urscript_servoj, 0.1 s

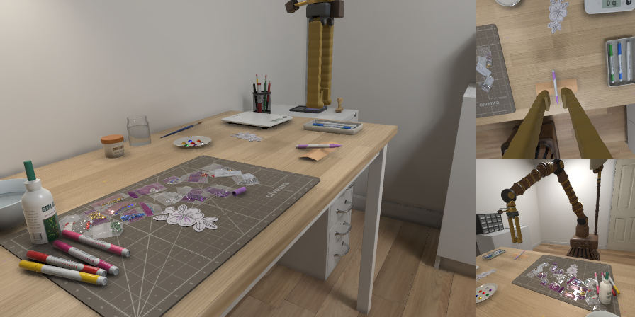R joints 23 35 89 0 56 -23, 869 -366 890, 0 0 -100, -1 -100 0, 28. Camera 535 444 1030, 56 -76 -32, -81 -58 -4
servoj([0.4070, 0.6157, 1.5545, -0.0002, 0.9718, -0.3951])
rq_move(203)

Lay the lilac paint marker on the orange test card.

halt
